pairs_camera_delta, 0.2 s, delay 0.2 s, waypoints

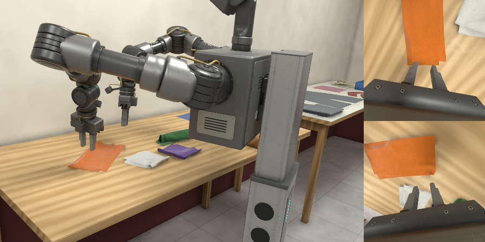R -245 8 1427, -10 99 14, 1 -14 99, 29. L -343 88 1217, -11 86 50, 88 31 -35, 33. Base. Camera 1346, 7 -96 -28

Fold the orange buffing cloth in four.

R: position x=+3 y=-2 z=-8 rotation rx=-4.8 ry=+36.9 rz=+6.8 grip=+3 | L: position x=-22 y=-10 z=+9 rotation rx=-1.4 ry=+6.9 rz=+0.0 | base forward=+0 left=+0 turn_left=+0.0
